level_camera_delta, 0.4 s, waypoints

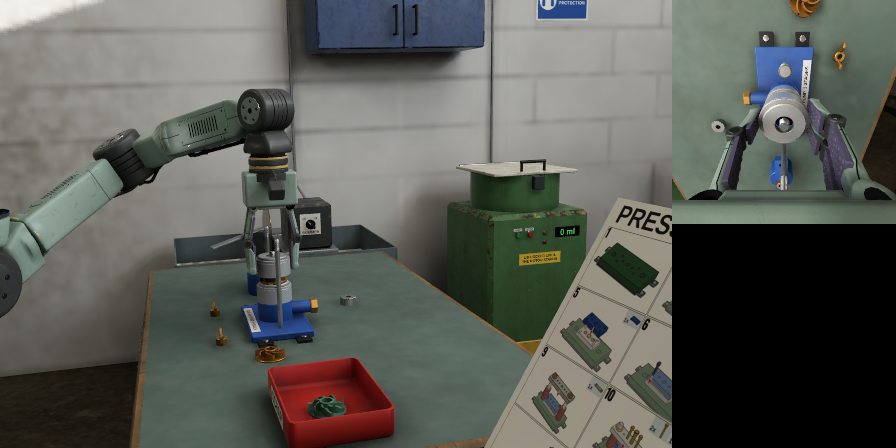R -113 259 1096, 0 100 0, -97 0 -24, 57. Base. Camera 370, -1 18 98, 100 3 0

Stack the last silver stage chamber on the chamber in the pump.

R500510500500500500491 B500500500
